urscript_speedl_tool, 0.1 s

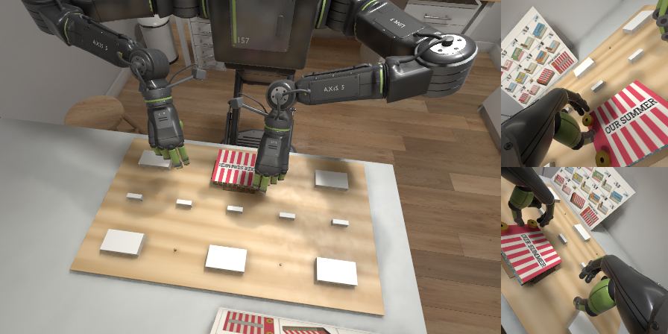R -172 536 383, 0 100 1, 25 1 -97, 36, tips 15 21 125, 24 72 126, 6 72 125, -10 40 66, -21 39 59. L 42 575 337, -1 100 2, 19 -1 98, 36, tips 15 -21 124, 24 -73 125, 7 -72 125, -10 -40 66, -22 -39 60. Base. Camera 636, 1 84 54, 100 -2 0

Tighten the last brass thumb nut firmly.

speedl(in_tool([0.000, 0.000, 0.000, 0.00, 0.00, 0.00]), a=5) # right
rq_move(159) # right
set_thumb([0.000, 0.000, 0.000]) # right
set_index([0.000, 0.000, 0.000]) # right
set_middle([0.000, 0.000, 0.000]) # right
set_ring([0.000, 0.000, 0.000]) # right
set_little([0.000, 0.000, 0.000]) # right
speedl(in_tool([0.003, 0.005, 0.000, -0.02, 0.02, -1.77]), a=5) # left
rq_move(158) # left
set_thumb([0.000, 0.000, 0.000]) # left
set_index([0.000, 0.000, 0.000]) # left
set_middle([0.000, 0.000, 0.000]) # left
set_ring([0.000, 0.000, 0.000]) # left
set_little([0.000, 0.000, 0.000]) # left
set_base([0.000, 0.000, 0.00])
